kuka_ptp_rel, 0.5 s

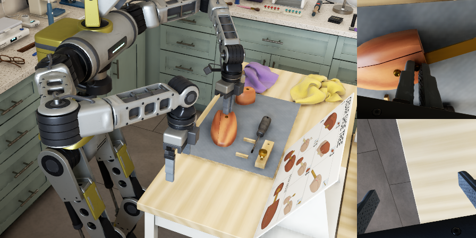R joints 106 57 -101 115 -81 88 -124, 398 -233 160, 0 0 -100, 0 100 0, 110. L joints 104 49 -118 110 -87 71 -141, 414 215 69, 0 0 -100, 33 95 0, 8. Torso joints 435. Base. Camera 684 -1082 876, -27 79 -55, 94 35 4

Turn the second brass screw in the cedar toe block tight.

R: PTP_REL {A1 0.01, A2 0.05, A3 0.00, A4 0.04, A5 -0.01, A6 -0.01, A7 -0.01}
L: PTP_REL {A1 -0.68, A2 0.31, A3 1.13, A4 0.07, A5 -0.25, A6 0.73, A7 -18.23}
L: GRIP(16.8)
